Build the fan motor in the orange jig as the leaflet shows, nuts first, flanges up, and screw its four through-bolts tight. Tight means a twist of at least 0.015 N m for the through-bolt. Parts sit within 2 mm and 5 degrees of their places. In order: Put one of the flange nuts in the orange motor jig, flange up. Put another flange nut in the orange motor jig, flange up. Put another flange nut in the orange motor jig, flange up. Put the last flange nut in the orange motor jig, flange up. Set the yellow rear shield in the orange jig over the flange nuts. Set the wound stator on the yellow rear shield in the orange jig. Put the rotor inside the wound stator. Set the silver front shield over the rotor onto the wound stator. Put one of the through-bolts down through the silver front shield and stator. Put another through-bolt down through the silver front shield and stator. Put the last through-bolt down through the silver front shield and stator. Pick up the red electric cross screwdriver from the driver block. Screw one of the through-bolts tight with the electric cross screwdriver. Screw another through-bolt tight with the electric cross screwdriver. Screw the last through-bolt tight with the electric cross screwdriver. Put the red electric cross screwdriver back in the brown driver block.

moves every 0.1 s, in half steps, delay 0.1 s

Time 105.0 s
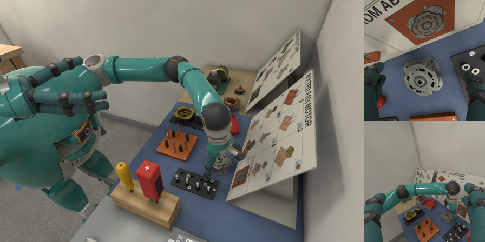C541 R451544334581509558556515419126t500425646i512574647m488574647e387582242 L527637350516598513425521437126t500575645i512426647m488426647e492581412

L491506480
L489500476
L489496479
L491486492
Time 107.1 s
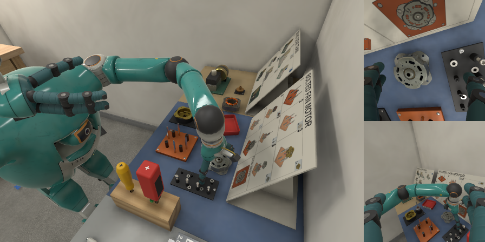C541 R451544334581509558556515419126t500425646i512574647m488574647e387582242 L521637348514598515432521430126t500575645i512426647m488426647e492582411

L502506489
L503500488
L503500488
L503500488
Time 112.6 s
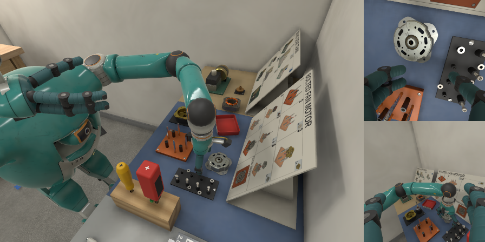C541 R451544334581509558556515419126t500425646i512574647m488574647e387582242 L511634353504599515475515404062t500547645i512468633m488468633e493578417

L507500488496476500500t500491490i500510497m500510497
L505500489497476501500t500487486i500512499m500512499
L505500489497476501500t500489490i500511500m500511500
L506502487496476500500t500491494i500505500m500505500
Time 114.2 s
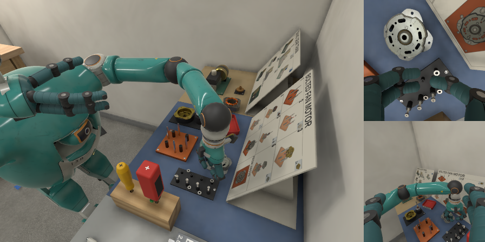C541 R451544334581509558556515419126t500425646i512574647m488574647e387582242 L516635342498600504545504411012t500515628i512487630m488487630e492580409

L506502490497476498500
L506502487497476498500i500499500m500499500
L504500486497478498500
L505500489497478498500
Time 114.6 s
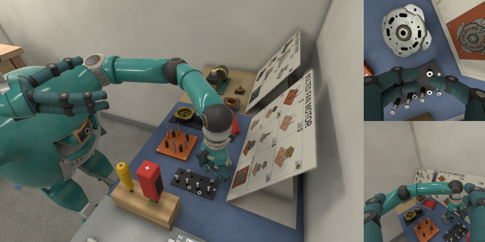C541 R451544334581509558556515419126t500425646i512574647m488574647e387582242 L518635339499600501560501420015t500516629i512485631m488485631e491581408

L504506490498484499500
L503512492498490499500
L502516497
L500514500
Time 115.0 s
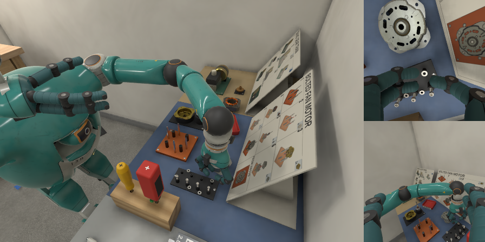C541 R451544334581509558556515419126t500425646i512574647m488574647e387582242 L518637337500600500567500426015t500516629i512485631m488485631e491581407

L500512500
L500508500
L500506500
hold
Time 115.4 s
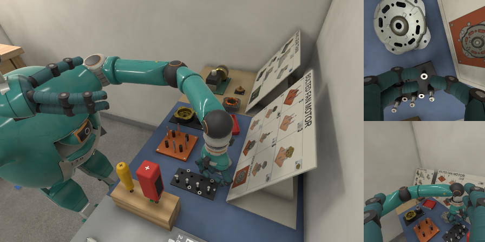C541 R451544334581509558556515419126t500425646i512574647m488574647e387582242 L518639337500600500567500426015t500516629i512485631m488485631e491583407

hold
hold
L500514500
L500528500503498499500
L500522500
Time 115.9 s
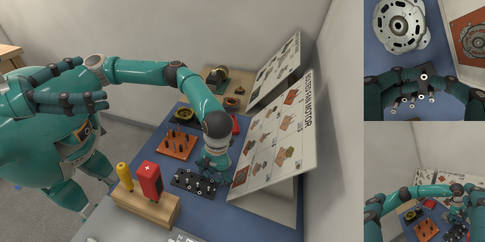C541 R451544334581509558556515419126t500425646i512574647m488574647e387582242 L518641338500600500567500426015t500516629i512485631m488485631e491584407

L500508500500500500500
hold
hold
Lt500496500i500504500m500504500
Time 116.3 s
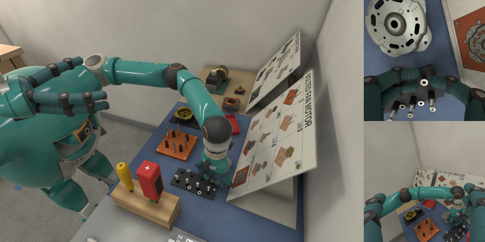C541 R451544334581509558556515419126t500425646i512574647m488574647e387582242 L518643338500600500567500426015t500516629i512485631m488485631e491585407

Lt500495500i500505500m500505500
Lt500495500i500505500m500505500
Lt500496500i500505500m500505500
Lt500499500i500505500m500505500
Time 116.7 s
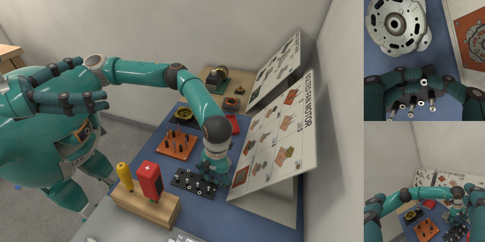C541 R451544334581509558556515419126t500425646i512574647m488574647e387582242 L518643338500600500567500426005t500512629i512490631m488489631e491585407

Lt500502500i500505500m500500499
Lt500500499i500500499m500501499
Lt500498499i500500499m500502499
Lt500496498i500500499m500503499
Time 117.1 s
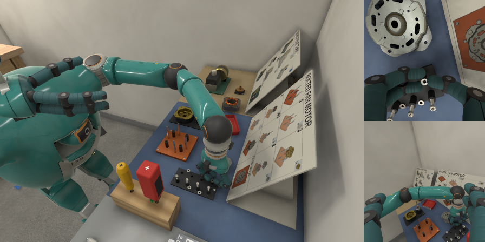C541 R451544334581509558556515419126t500425646i512574647m488574647e387582242 L518643338500600500567500426003t500511629i512493630m488490631e491585407

Li500501499
hold
Lm500503499
Lt500498500i500501500
L500500500
L500494500
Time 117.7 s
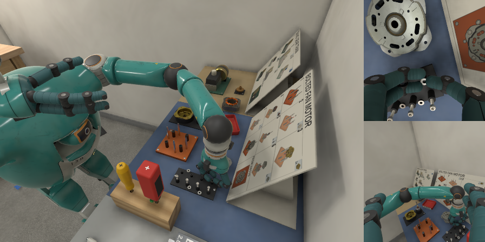C541 R451544334581509558556515419126t500425646i512574647m488574647e387582242 L518643338500600500567500426001t500510629i512494629m488490631e491585407

L500484500m500504498
L497466505m500503499
L493450512
L484440530500502500500
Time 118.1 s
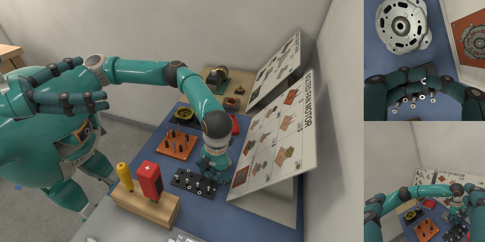C541 R451544334581509558556515419126t500425646i512574647m488574647e387582242 L517636339500600500567500426001t500510629i512494629m488491631e491581409

L473438547
L462458566500502500500e510470579
L452480576
L448494583501502503500
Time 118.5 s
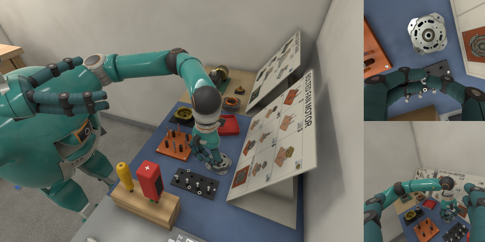C541 R451544334581509558557515419126t500425646i512574647m488574647e387582242 L511627349501600500566499425001t500510629i512494629m488491631e493576419

L448494583501502503500t500498499m500503498
L450494584501502503500i500501500m500504498
L450494584501502503500t500497499
L450496584502502501500t500497498
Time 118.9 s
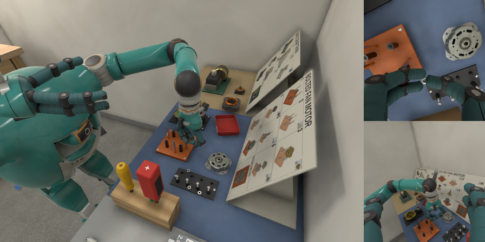C541 R451544334581509558556515419126t500425646i512574647m488574647e387582242 L500626367501600500565499424000t500510629i512494629m488491631e492574439

L449496582502502501500t500496498i500501500m500505498
L450494580501504503500
L454496575
L465502556
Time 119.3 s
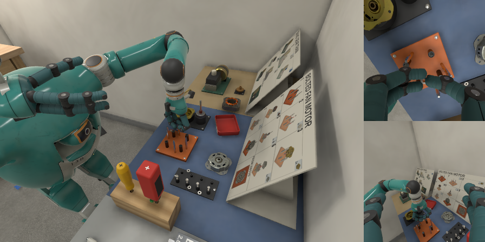C541 R451544334581509558557515419126t500425646i512574647m488574647e387582242 L488624387500600500563500422000t500510629i512495629m488491632e486572461

L478508536
L490506515
hold
hold
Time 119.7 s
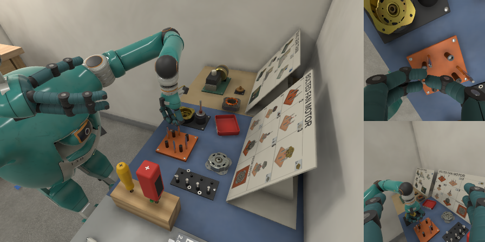C541 R451544334581509558556515419126t500425646i512574647m488574647e387582242 L485626392500600500563500422000t500510629i512496629m488491632e483571466

L500512500
L500522500
L500528500e501506503
L502530501e500504500
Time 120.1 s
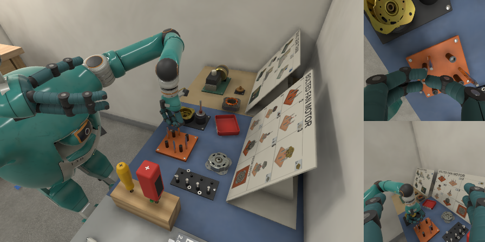C541 R451544334581509558556515419126t500425646i512574647m488574647e387582242 L485629392500600500563501423000t500510629i512496629m488491632e483573466

L502528501
L500524500
Li500501500m500506496
L500504500
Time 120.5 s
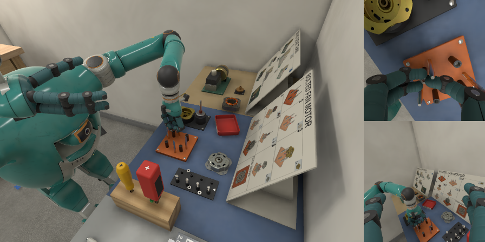C541 R451544334581509558556515419126t500425646i512574647m488574647e387582242 L485634392500600500563500423000t500510629i512496629m488491632e484574466

hold
hold
L498506499
L498512499
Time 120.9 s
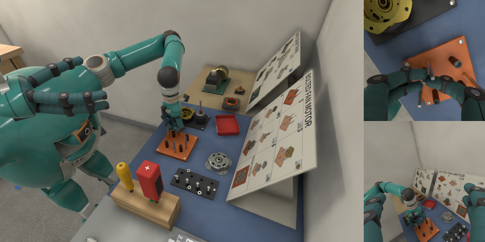C541 R451544334581509558556515419126t500425646i512574647m488574647e387582242 L485635392500600500563500423000t500510629i512496629m488491632e484574466

L498514499
L500512500
hold
L500504500
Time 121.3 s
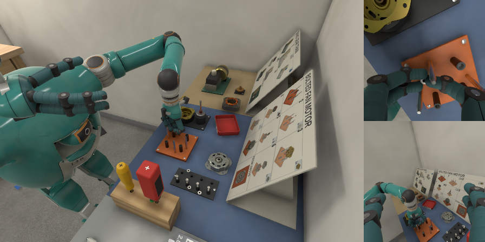C541 R451544334581509558556515419126t500425646i512574647m488574647e387582242 L485637391500600500563500422000t500510629i512496629m488491631e484575466

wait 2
Lt500499500m500503499
Lt500500501m500501500
Lt500502500i500498500m500499500
Lt500503500i500497500m500497500
Lt500505500i500495500m500495500
Lt500508501i500491501m500492501
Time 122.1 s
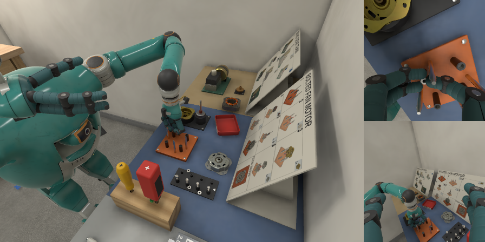C541 R451544334581509558556515419126t500425646i512574647m488574647e387582242 L485637391500600500563500423003t500512629i512494629m488489630e484575466

Lt500508501i500491501m500492501
Lt500504501
Lt500500501m500499500
Lt500498500m500502500
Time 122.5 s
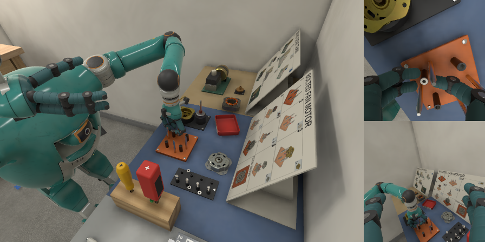C541 R451544334581509558556515419126t500425646i512574647m488574647e387582242 L485637391500600500563500423017t500518630i512485630m488482631e484576466

L500488500
L500470500
L501450498500502500500
L501436498500504500500
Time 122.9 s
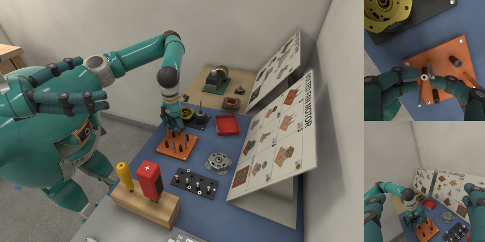C541 R451544334581509558556515419126t500425646i512574647m488574647e387582242 L485631391500600500563500422015t500516630i512485630m488484631e484573466

L507442478500514500500
L517464442500534500500
L525484414500548500500e537504414
L529496405500552500500e533506405
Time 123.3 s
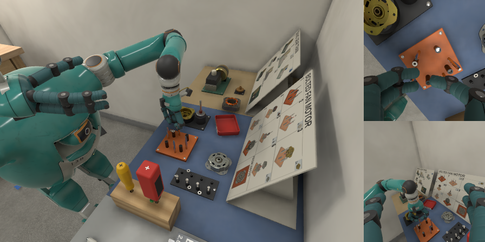C541 R451544334581509558556515419126t500425646i512574647m488574647e387582242 L488623381500600500544500410015t500516630i512485630m488484631e488572455

L527500404498554499500
L526502405498554499500
L526510408498552499500
L523530413498552499500
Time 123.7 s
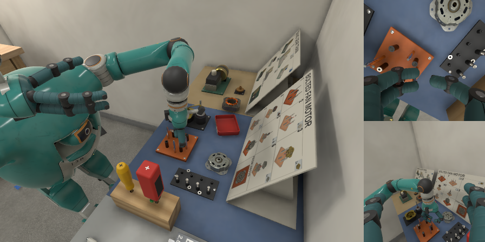C541 R451544334581509558556515419126t500425646i512574647m488574647e387582242 L494623360499600500506500400015t500516630i512485630m488484631e493575434

L519554432498552499500
L513574456498550499500
L508574476498538499500
L502560489498518499500
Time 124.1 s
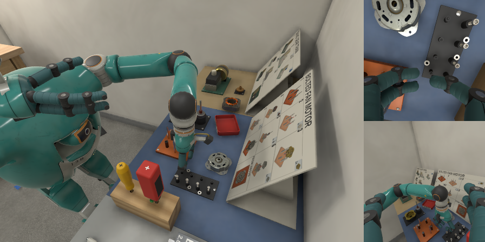C541 R451544334581509558556515419126t500425646i512574647m488574647e387582242 L497635350499600500474500404015t500516630i512485630m488484631e494580425

L501536498
L500516500
hold
L500500500500500500500
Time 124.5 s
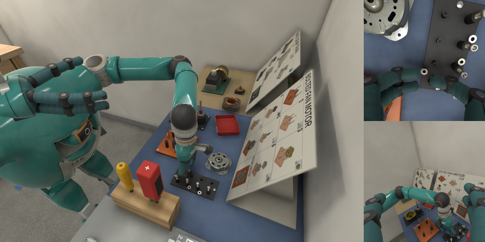C541 R451544334581509558556515419126t500425646i512574647m488574647e387582242 L497642349500600500470500405015t500516630i512485630m488484631e494585424

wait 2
L508502498501520498500
L514506497501538498500
L511514497500532500500
L506520499500516500500
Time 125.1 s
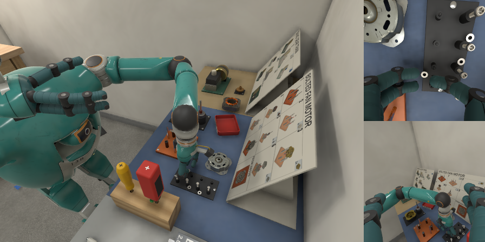C541 R451544334581509558556515419126t500425646i512574647m488574647e387582242 L499642349500600500457501410015t500516630i512485630m488484631e494585423

L503516499498506499500
hold
L500500500500500500500
hold
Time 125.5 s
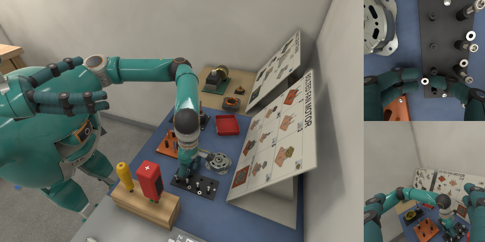C541 R451544334581509558556515419126t500425646i512574647m488574647e387582242 L500645349501600500450500413015t500516630i512485630m488484631e494587423

Lt500496500i500504500m500504500
Lt500495500m500505500
Li500505500m500505500
Lt500496500i500505500m500505500
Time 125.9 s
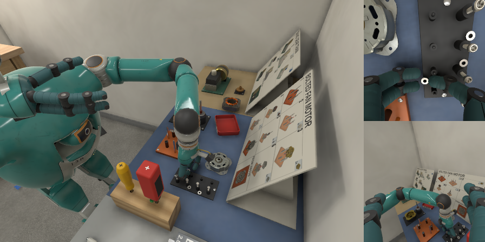C541 R451544334581509558556515419126t500425646i512574647m488574647e387582242 L500645348501600500450500413008t500513630i512488630m488488631e494587423

Lt500497500i500505500m500505500
Lt500496500i500505500m500505500
Lt500501500i500505501m500501500
Lt500499498i500500499m500502498
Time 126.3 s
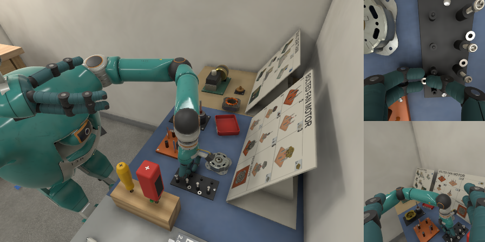C541 R451544334581509558556515419126t500425646i512574647m488574647e387582242 L500645348501600500450500413001t500510630i512493630m488491632e494587423

Lt500498497i500500498m500503497
L500502500
Lt500496498i500501499m500504498
Lm500505498
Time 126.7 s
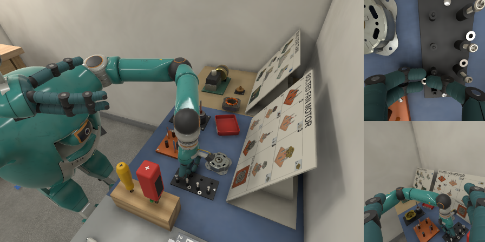C541 R451544334581509558556515419126t500425646i512574647m488574647e387582242 L500645348501600500450500413001t500510629i512494629m488491631e494587423

hold
L500498500
L500490500
L500478500500496500500
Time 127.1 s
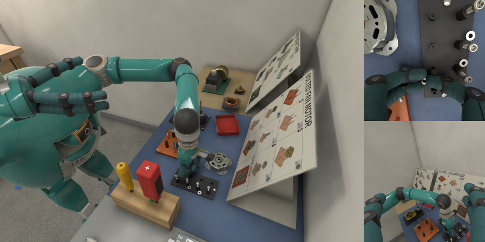C541 R451544334581509558556515419126t500425646i512574647m488574647e387582242 L499645349500600500450500413000t500510629i512495629m488491631e494586423

L500462504500480500500
L498450511500460500500
L495446516500444500500e499464516
L495448520500434500500
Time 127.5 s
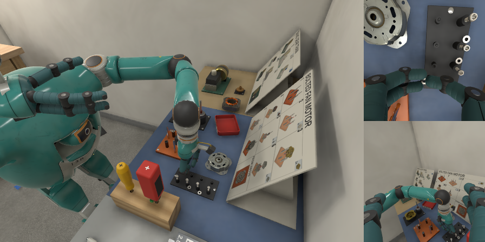C541 R451544334581509558556515419126t500425646i512574647m488574647e387582242 L499636350501600500469500405000t500510629i512495629m488491631e494581425

L491454530500432500500
L489462540502432501500
L487476548502430501500
L486488553500430500500
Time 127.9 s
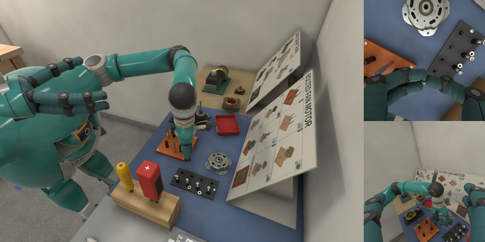C541 R451544334581509558556515419126t500425646i512574647m488574647e387582242 L497627357500600500519500402000t500510629i512495629m488491631e493576433

L484498556500430500500
L485502554502432501500
L487514544502444501500
L490526531500458500500
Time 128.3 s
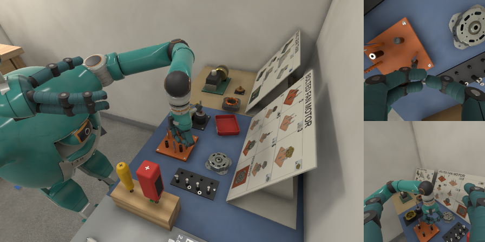C541 R451544334581509558556515419126t500425646i512574647m488574647e387582242 L494626367500600500560500420000t500510629i512495629m488491631e492575442

L495536516499476502500
L500538504
L500526500502500501500e501504503
L500510500t500497499m500506496
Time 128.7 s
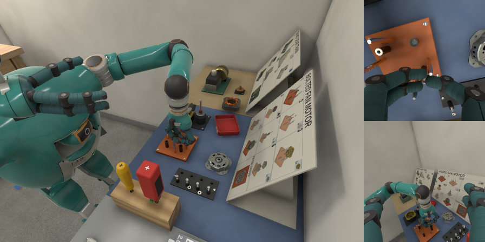C541 R451544334581509558556515419126t500425646i512574647m488574647e387582242 L493633372500600500575500434000t500510629i512495629m488491631e491578446

hold
hold
L500506500
L499512502
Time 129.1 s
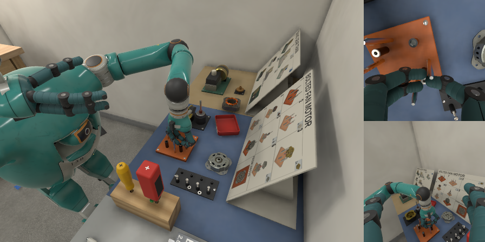C541 R451544334581509558556515419126t500425646i512574647m488574647e387582242 L493634372500600500574500433000t500510630i512495629m488491631e492578446

L499512502
L500508500
L500508500
L500508500500500500500
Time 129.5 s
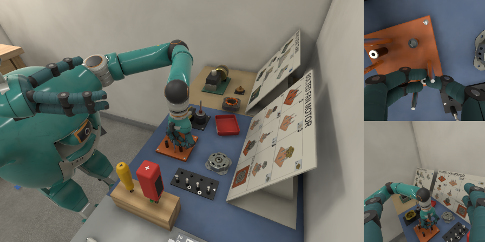C541 R451544334581509558556515419126t500425646i512574647m488574647e387582242 L493636372500600500574500433000t500510629i512495629m488491630e492578446

hold
hold
L500502500500490500500
L499498502500478500500
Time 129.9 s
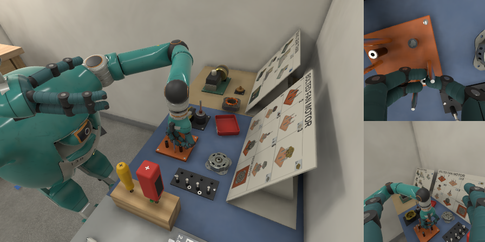C541 R451544334581509558556515419126t500425646i512574647m488574647e387582242 L493636372500600500576500435000t500510629i512495629m488491630e491578447

L499498502500474500500
L499500502500476500500
L500502500500484500500
L502502501502496501500m500505498
